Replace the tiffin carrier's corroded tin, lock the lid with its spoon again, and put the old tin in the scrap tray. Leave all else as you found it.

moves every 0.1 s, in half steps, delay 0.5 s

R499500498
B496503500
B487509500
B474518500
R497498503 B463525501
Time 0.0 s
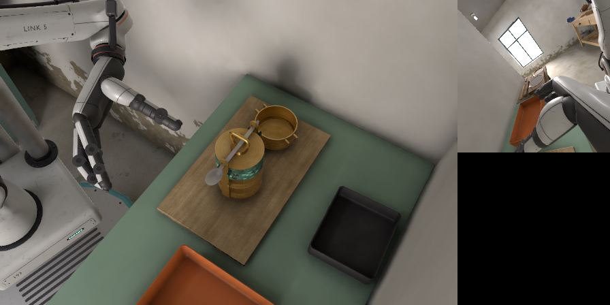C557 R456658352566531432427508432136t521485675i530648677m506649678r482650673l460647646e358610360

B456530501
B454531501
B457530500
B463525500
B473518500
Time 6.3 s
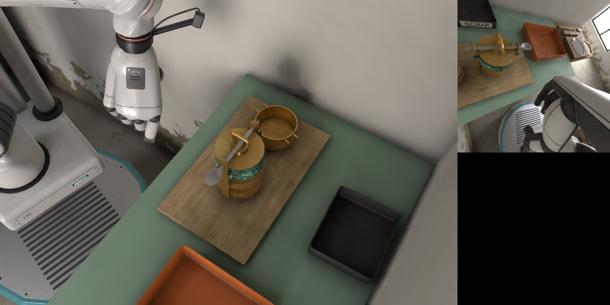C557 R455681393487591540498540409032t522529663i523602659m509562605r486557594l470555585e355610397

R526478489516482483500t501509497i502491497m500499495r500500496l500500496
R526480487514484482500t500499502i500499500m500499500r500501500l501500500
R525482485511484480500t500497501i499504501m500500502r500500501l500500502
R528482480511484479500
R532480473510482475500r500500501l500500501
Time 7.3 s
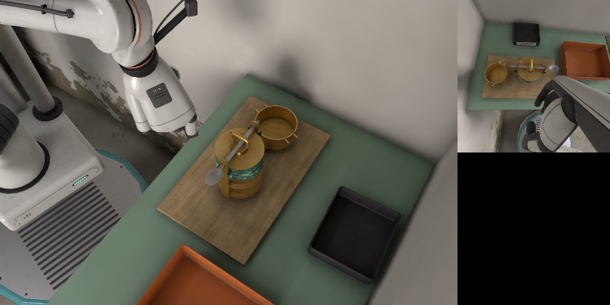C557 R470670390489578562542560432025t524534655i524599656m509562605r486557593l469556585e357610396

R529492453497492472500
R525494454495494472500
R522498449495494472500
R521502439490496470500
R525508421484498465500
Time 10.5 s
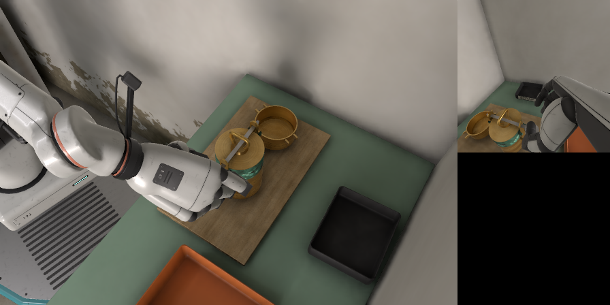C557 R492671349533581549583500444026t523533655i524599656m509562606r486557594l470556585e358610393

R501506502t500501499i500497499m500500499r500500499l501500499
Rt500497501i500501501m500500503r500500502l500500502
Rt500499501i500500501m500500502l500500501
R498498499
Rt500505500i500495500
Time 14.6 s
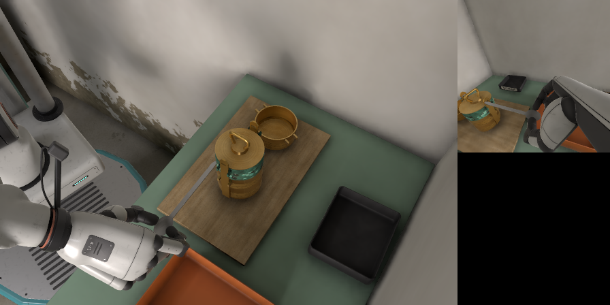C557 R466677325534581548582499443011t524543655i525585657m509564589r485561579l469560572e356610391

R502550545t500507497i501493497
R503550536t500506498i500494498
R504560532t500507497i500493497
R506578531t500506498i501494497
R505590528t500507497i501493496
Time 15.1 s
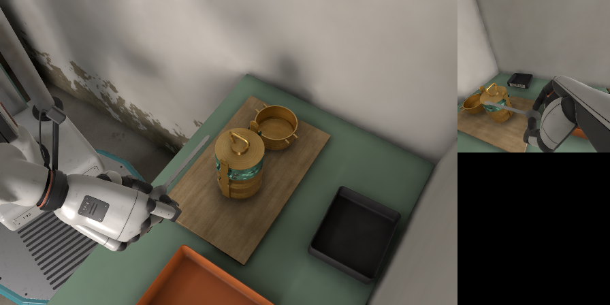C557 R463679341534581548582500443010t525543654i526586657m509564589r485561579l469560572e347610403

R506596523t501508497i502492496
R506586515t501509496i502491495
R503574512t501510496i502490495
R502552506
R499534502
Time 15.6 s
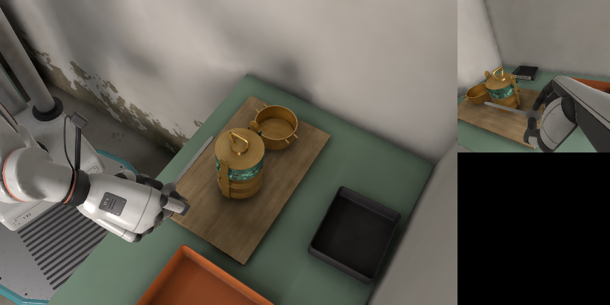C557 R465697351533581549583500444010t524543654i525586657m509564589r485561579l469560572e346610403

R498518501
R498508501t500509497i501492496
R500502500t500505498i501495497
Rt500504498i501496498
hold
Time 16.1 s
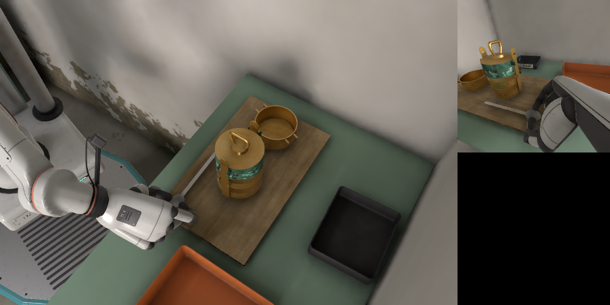C557 R466717354533581549583500444010t524543654i525586657m509564589r485561579l469560572e353610396

hold
Rt500502499i500498499
Rt500500501i499500500l500500501
Rt500499500i500501500l500500501
Rt500498500i500502500l501500500
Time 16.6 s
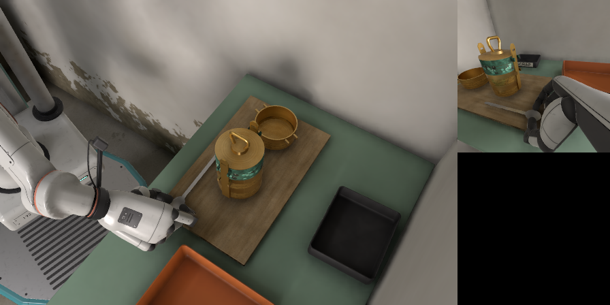C557 R466719354534581549583500444010t524543654i525586657m509564589r485561579l469560572e354610395

R498500501t500497500i500503500l501500500
Rt500494500i499508500m500499505r500499502l500499502
Rt500496500i499508500m500499508r501497508l501497507
Rt500498500m500499508r500498505l501498505
Rm500500509r500498509l502498507
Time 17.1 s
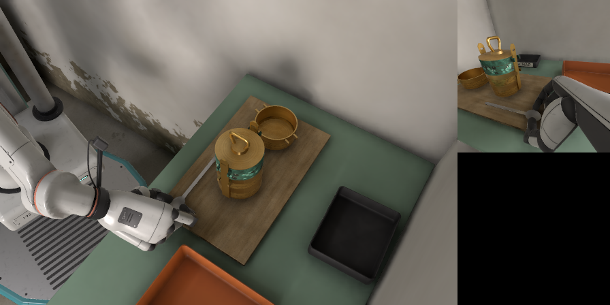C557 R466719354534581549583500444011t524542655i525586657m509564589r485561579l468560573e354610395

Rt500501500m500500508r500498507l501499505
R498490499m500499507l501498504
R497474495r500500503l500500502
R494454491r500500502l501500502
R491436488
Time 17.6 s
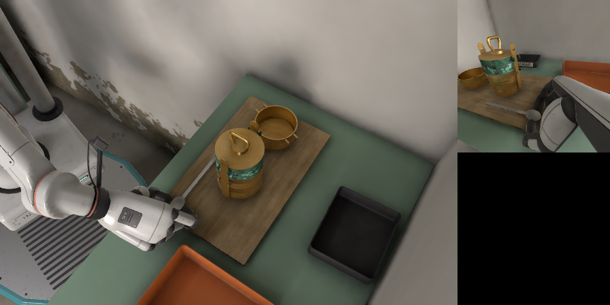C557 R466719354534581549583500444020t524537655i524595657m509563597r486559585l469557578e354610395

R488426487
R491424488
R493434489
R494454491
R495472495
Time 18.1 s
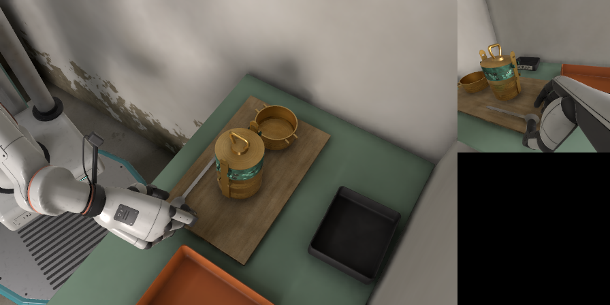C557 R465712353534581549582500443019t524538655i524595657m509562605r486557593l470556584e351610397

hold
hold
R500500500
hold
hold
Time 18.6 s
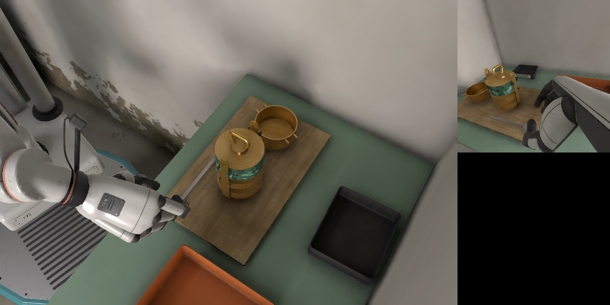C557 R463696350534581548582500443019t524538655i524595657m509562605r486557594l470556585e345610404

hold
Rt500496505i499505507m499500506r500500502
Rt500482517i499522518m498506530r500498519l501497507
Rt499464522i501539520m497537561r497515555l501500536
Rt499456515i504539512m498572563r494560575l496533565
Rt499466504i505529502m499572540r495588557l488582556
Rt498483499i505513499m500547512r498576523l489587524
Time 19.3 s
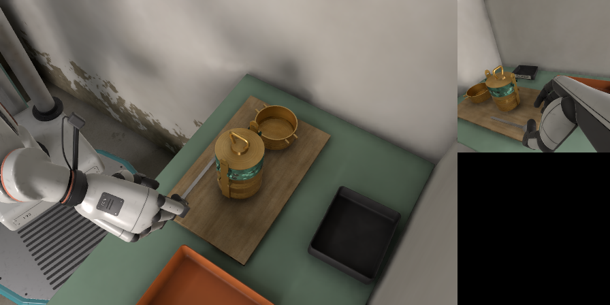C557 R463695350534581549583500444019t524538655i524596657m509562605r486557594l470556585e345610404

Rt498492499i503506499m500524501r502533502l494553498
Rr502514498l500522492
hold
R500496500t500502501i500497501m500499500r500502498l501503498
R502480501498496499500t500505502i500498501m500499500
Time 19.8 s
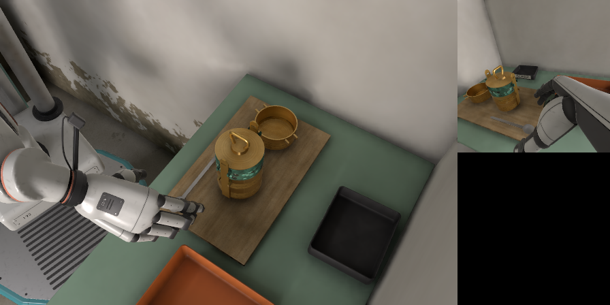C557 R463695350534581549583500444120t523492677i527643678m506625677r480609673l466587652e345610404

R505462505493492498500t500501501r500499500l499499501
R510450508487486497500t500501500i500498500r500497500l499501500
R515446510484482496500t500505502i500498501m500499500r500495500l499500500
R517452510484480496500t500503501i500501500r500498500
R518462512484480496500t500506500i501498499m500493500r500496500l500497502
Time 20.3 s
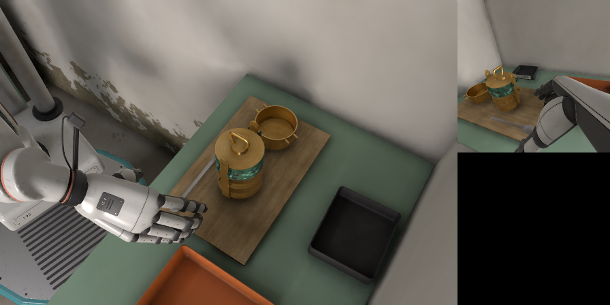C557 R463695350533581549583500444136t521486676i529647677m506647678r482648673l461643648e345610404

R518466512484480496500t500502499i500499499m500491499r500495500
R518466512482478494500t500502499i500494499m500489499r500495500l500497501
R518470512484480494500t500503500m500495500r500495500l500499501
R518474512484482494500t500506500i500495500m500494500r500495500l500498501
R518474512482478494500i500494500r500495500l500497502
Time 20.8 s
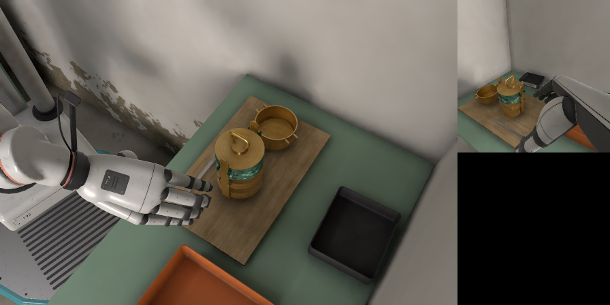C557 R467683352530585543589491456132t521491677i529643679m506646678r482643673l461640650e344610405

R520470513480474495500t500505500i500494500m500495500r500495500l500495502
R520474513482478494500t500505500i500495500m500496500r500495500l500498501
R516478512484480494500t500503500i500499500m500499500r500493500l500496501
R516480512484480494500t500508500i500496500m500497500l500498501
R518478514482478494500t500504500i500495500m500495500l500497501
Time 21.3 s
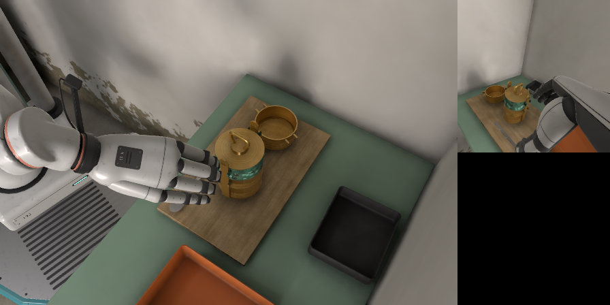C557 R472675355525591532596481479115t522498677i529636678m506634678r482635673l461637651e345610403

R521478515480474495500t500505500i500494500r500496500l500496501
R520478513480474493500t500504500i500494500m500495500r500495500l500494501
R518482512482478494500t500504500i500494500m500495500r500495500
R514486513484482496500t500504500i500494500m500495500r500495500l500495500
R516484512482478494500t500504500i501494500m499495500r500495500
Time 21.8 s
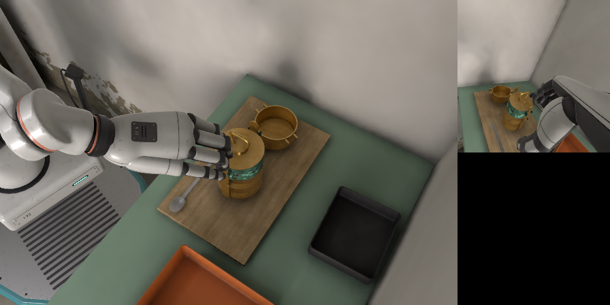C557 R478669358524595521597475504102t522506677i529629678m506629678r482627673l461629654e348610400

R518484514480474493500t500504500i501495500m499495500r500495500l500496500
R518484514480476493500t500504500i500495500m500495500r500495500l500496500
R518486514482478494500t500504500i500495500m500495500r500495500l500495500
R516490512484480496500t500504500i500495500m500495500r500495500l500495500
R516490512484480496500t500507500i500495500m500495500r500495500l500495500
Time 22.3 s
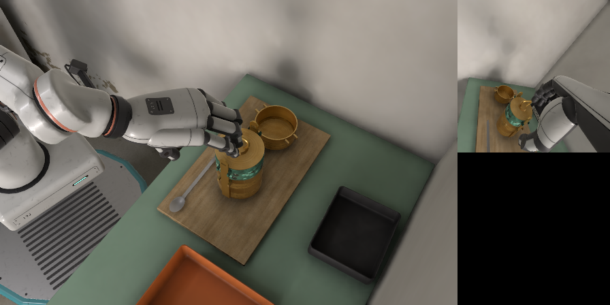C557 R483664361524597509593474527088t522511677i529620678m506621678r483621672l461622655e352610397

R516490512482476494500t500504500i500495500m500495500r500495500l500496500
R516492514480474493500t500506500i500495500m500495500r500495500l500495500
R516494512482478494500i500495500m500495500r500495500l500496500
R513494511484482496500t500507500i500495500m500495500r500495500l500495500
R513496511484480496500t500504500i500495500m500495500r500495500l500496500
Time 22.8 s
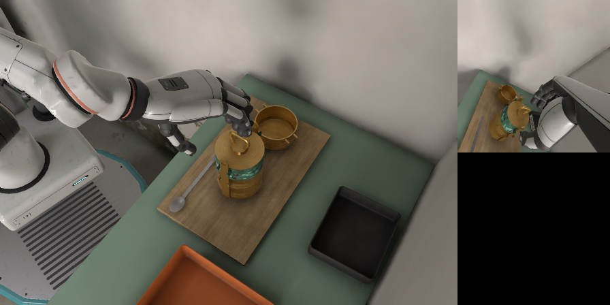C557 R489661364528596496582478553073t522518677i530611678m505613678r483612673l461614655e356610395

R514500513482478494500t500506500i500496500m500495500r500495500l500495500
R515502510482478494500i500496500m500495500r500495500l500496500
R513506509484482496500t500504500i500497500m500496500l500497500
R510512508486484495500t500504500
R511516510486482495500t500501500m500500501
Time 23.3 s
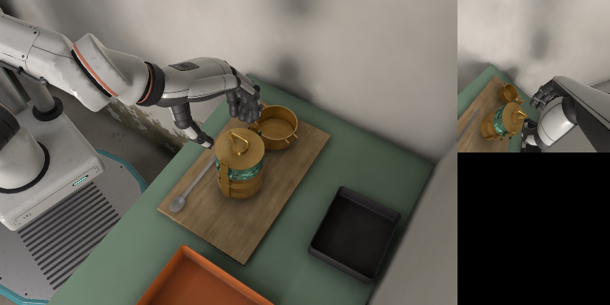C557 R494659367535593486567486573057t522526677i530603678m506605678r483604673l461607655e360610393

R508520508489486497500t500507499i500497500m500498500
R503518505493492498500t499501500i500500501m500499500
R501512502498496499500t500507499i500497499m500498499
R498506501t500499500i500501500m500501500
R498502499500498500500t500499500m500501500
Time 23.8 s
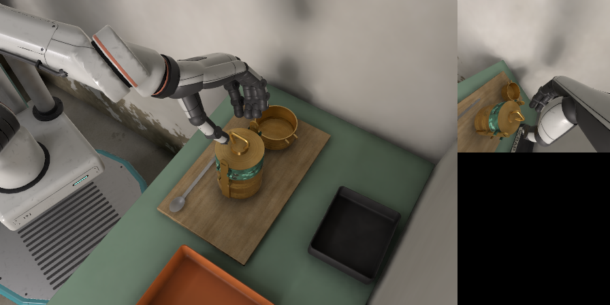C557 R499661370542588479552496585045t522532677i530598678m506599678r483599673l461602655e363611392

hold
hold
hold
hold
R499508498r500498500l500497500
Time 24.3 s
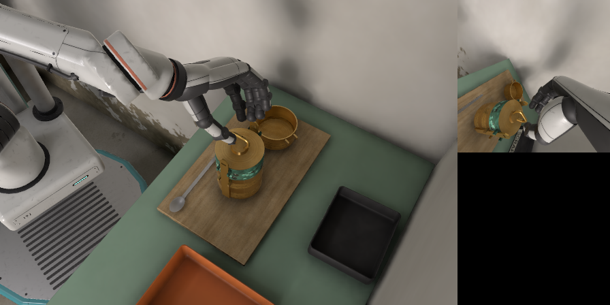C557 R500665371544587477547500589039t522537676i530597678m506598678r483599673l461602655e364611392

R499518498500502500500t500504500i500498500m500499500r500495500l500495500
R501522498t500501500m500498500r500498500l500498500
R501518498t500504500i500495500m500495500r500495500l500495500
R499518498t500503500i500495500m500495500
R499520496i500495500m500495500r500495500l500495500
R499518496t500503500i500495500m500495500r500496500l501496500
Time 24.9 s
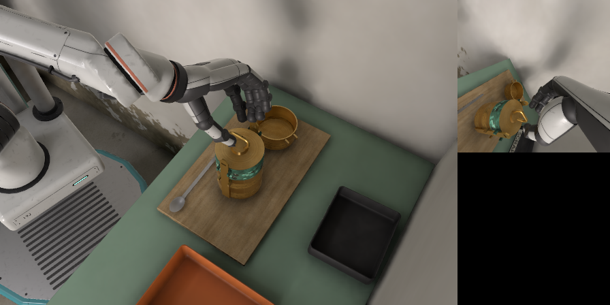C557 R500667370544587477546500589042t521535676i530598678m506598678r483598673l461601655e365611392

R501514498500502500500t500503500i500496500m500495500
R499510498t500503500l500498500
R498506501t500504500l500499500
Rt499500500i500499500
Rt500504499i500497499m500498500
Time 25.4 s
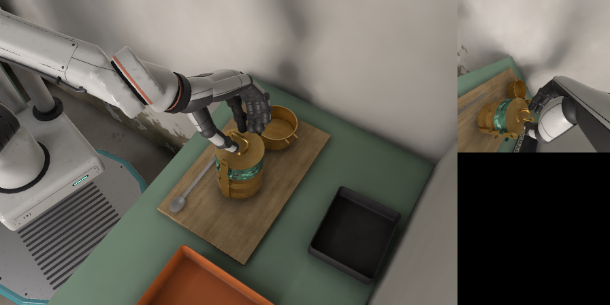C557 R501673370544587477547500588031t522540676i530591678m506592678r483591673l460594655e366611392

Rt500503500i500497500m500497500r500497500l500497500
R498498499i500495500m500495500r500495500l500495500
Rt500502501m500495500l500495500
Rt499503500i500495500m500495500r500495500l500495500
Rt499504500i500495500m500495500r500495500l500495500
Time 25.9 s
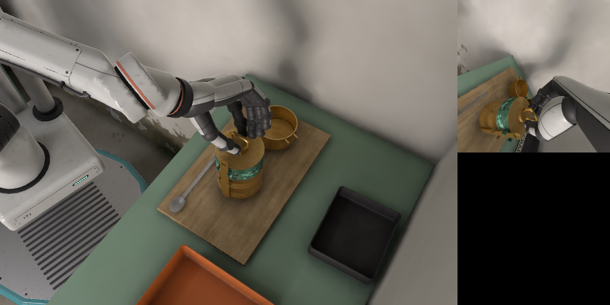C557 R502675370544587476548500588023t522543676i530587678m506588678r483589673l461591655e366611392

Rt500505500i500495500m500495500r500495500l500495500
Rt500504500i500495500m500495500r500495500l500495500
Rt500504500i500495500m500500499r500495500l500494500
Rt500505500i500496500m500501500r500495500
hold
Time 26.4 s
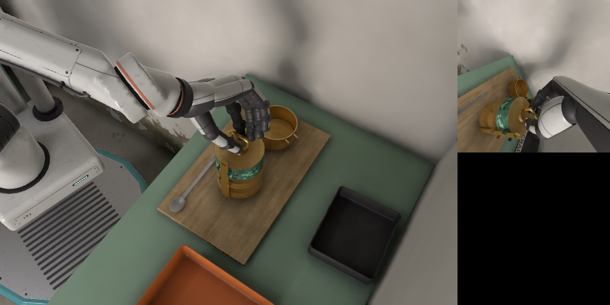C557 R502675369544587476548500588013t522547677i530582678m506582678r483583673l461586655e366611392

Rt500505500
Rt500501500i500498500m500499500
Rt500505498i500496498m500497499
Rt501510496i499492497m500496498r500496500l500496500
Rt501513496i499492497m500496498
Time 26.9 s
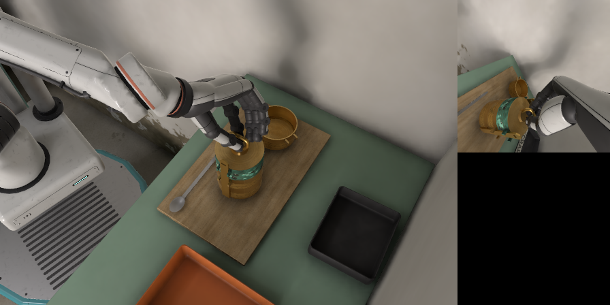C557 R502675370544587476548500588001t521554677i530574678m506579678r483575673l460577655e366611392

hold
hold
R498496499i499492497
hold
hold
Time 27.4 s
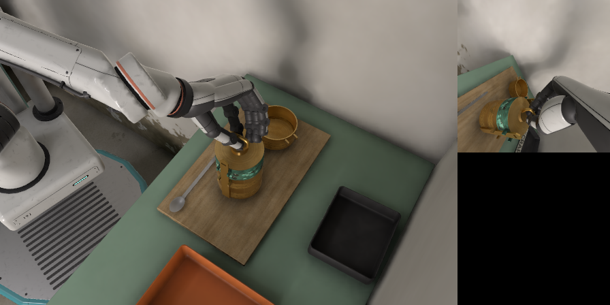C557 R502675369544587476548500588000t521558676i530573678m506577678r483572673l460574655e366611392

R496496499
hold
hold
R498478499
R498456499i500491497
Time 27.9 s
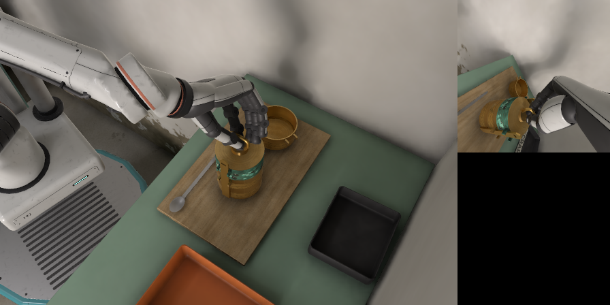C557 R502675369544587476548500588000t521558676i529573678m505577678r483570673l460572655e366611392

R496442501
R497438497
R497434480m500497499
R497436464
R497456449
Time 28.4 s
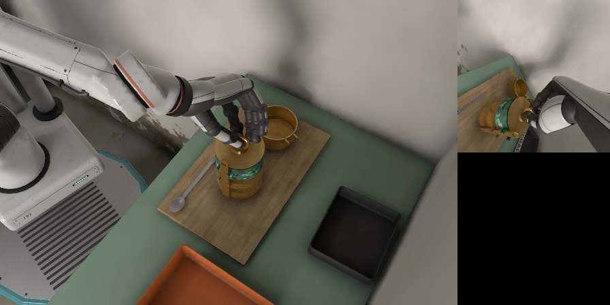C557 R502672369544587476548500588000t521558676i529573678m505577678r483570673l460572655e366611392

R499482440t501512496
R497506435
R497522433
R496532439498502499500
R496538447
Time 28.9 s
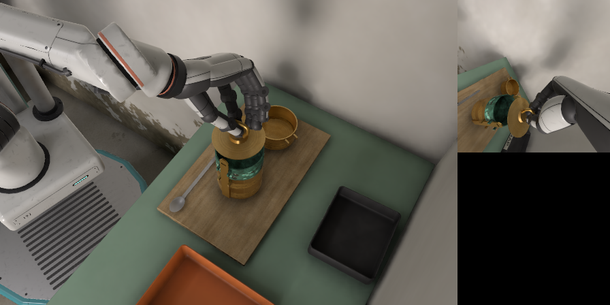C557 R501656364544587477547500588000t521558676i531572678m505578678r483570673l460572655e368612390

R495546452
R497556449
R496560455500502500500
R495560464
R495562472
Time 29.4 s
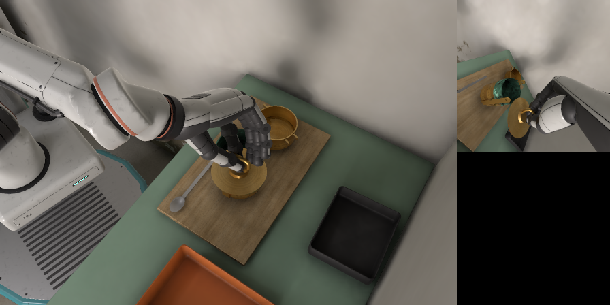C557 R501661347544587476548500588000t521558676i531572678m505578678r483570673l460572655e373613385

R497568480
R497582490
R496594499
R495588505
R496568509
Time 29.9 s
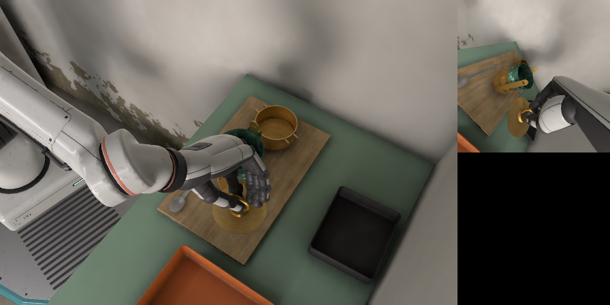C557 R501677335544587476549500587000t521558676i531572678m505578678r483570673l460572655e377615380

R496546507m501497499
R497530503i498491497
R496512501
R496506501t501509497i499493497m500498499
Rt501503499i500498499m500499500
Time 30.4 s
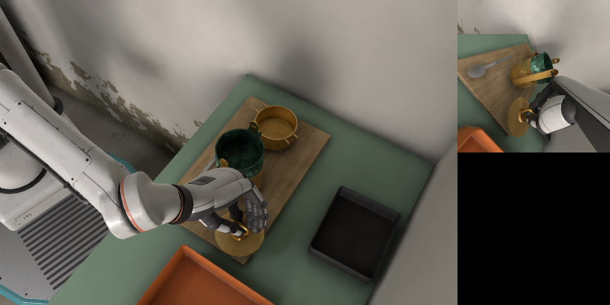C557 R501699333544587476549500587000t521558676i531572678m505578678r483570673l460572655e380617377

Rt501500500i501501500m500501500r500501500l500501500
Rt500499500i501502500r500502500l500502500
R498496501t500498500i501502500m500502500r500503500l500503500
Rt500498500i500503500m500503500r500503500l500503500
Rt500494500i500507500m500506500r500507500l500507500
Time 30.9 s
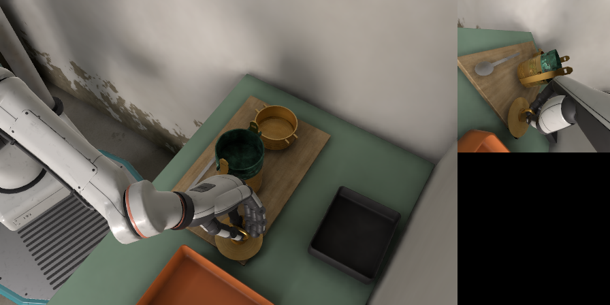C557 R501708334544587476549500587000t521557676i530572678m506578678r483570673l460572655e381617376

Rt500489500i500515501m500510500r500514500l500514500
Rt500488500i499515501m500511500r500510499l502512500
Ri499510500m500506500r500511500l500512500
Rr500508500l500508500
hold
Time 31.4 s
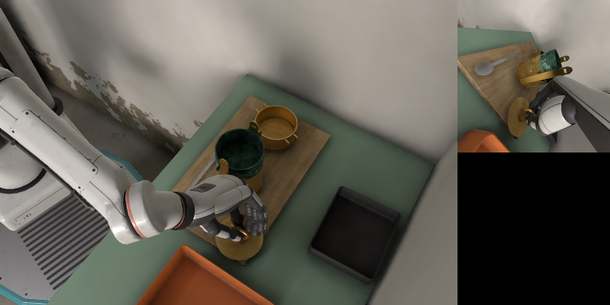C557 R501708334544587476549500587002t521555677i531576678m506581678r483573673l460576655e381618376

hold
hold
hold
hold
R498480501t500497500i500503500m500503500r500503500l500503500
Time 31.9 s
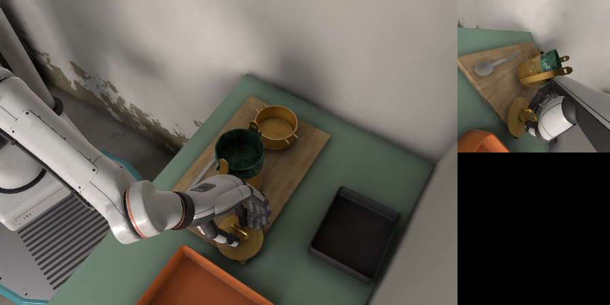C557 R501708334544587476549500587028t521542677i530591679m506591678r483589672l461592655e381618376

R497462503500502500500t500498500i500502500m500502500r500502500l500502500
R498448507500504500500t500494500i500505500m500506500r500506500l500506500
R497442513498508499500t500498500i500501500m500501500r500502500l500501500
R498428525498516499500t500494500i500506500m500506500r500506500l500506500
R497418536498522499500t500499500i500501500m500501500r500501500l500501500
R498426540495524497500t500494500i500507500m500507500r500506500l500507500
R499440542495524497500t500499500i500501500m500501500r500501500l500501500
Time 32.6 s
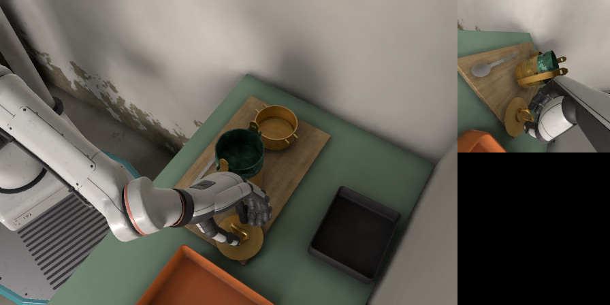C557 R501705334544587476549500587031t521541677i530593678m506592678r483593672l461596655e380617377

R499452542495524497500t500493500i500506500m500506500r500506500l500506500
R499456542495524495500t500499500i500501500m500501500r500501500l500501500
R500458546497526495500t500493500i500506500m500506500r500506500l500506500
R499460550497530495500t500499500i500501499m500501499r500501500l500501500
R499468544495526497500t500494500i500506499m500506499r500506500l500506500
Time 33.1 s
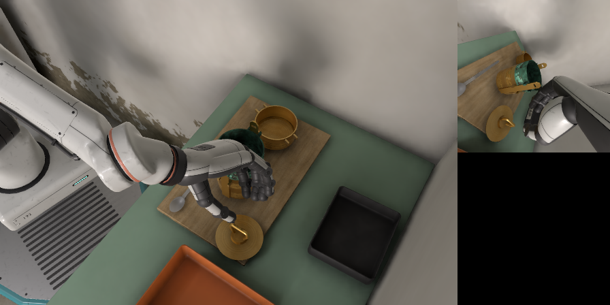C557 R501685341540585467563502578042t521535677i530598679m506598678r483599672l461602655e370613386

R500474539495522497500t500499500i500501500m500501500r500501500l500501500
R500478539497524497500t500494500i500507500m500506500r500506500l500506500
R499478544497528497500t500499500i500501500m500501500r500501500l500501500
R500480546497528497500t500493500i500506500m500506500r500506500l500506500
R501482543497526497500t501499500i500501500m500501500r500501500l500501500
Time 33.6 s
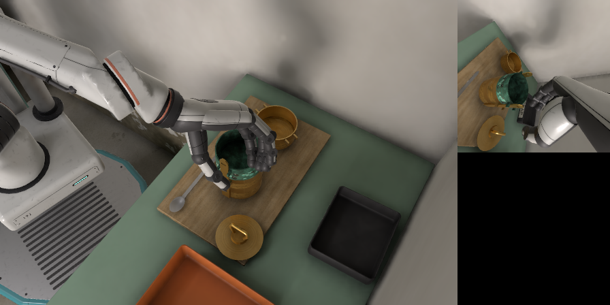C557 R501674352532583454580502559055t521528677i530604678m506605678r483605672l461608655e360610394

R500488539495524495500t501494500i500506500m500506500r500506500l500506500
R500494537495524497500t500499500i500501500m500501500r500501500l501501500
R500502537495524497500t500494500i500506500m500506500r500506500l501506500
R501510535495522497500t500499500i500501500m500501500r500501500l500502500
R501514527498518499500t500494500i500506500m500506500r500506500l500506500
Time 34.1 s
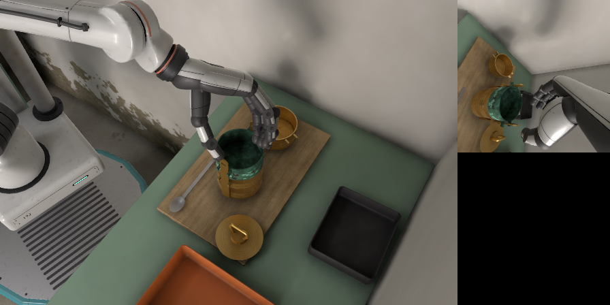C557 R501668363521580444592502538064t521524677i530609678m506609678r483610672l460613655e356610397

R500510516498512499500t500499500i500501500m500501500r500501500l500501500
R498508509t500493500i500506500m500506500r500506500l500505500
R497504503500502500500t500490500i500510500m500510500r500510500l501504499
R498500501t500484500i500515500m500515500r500515500l501509497
Rt500485500i500515500m500515500r500515500l500511496
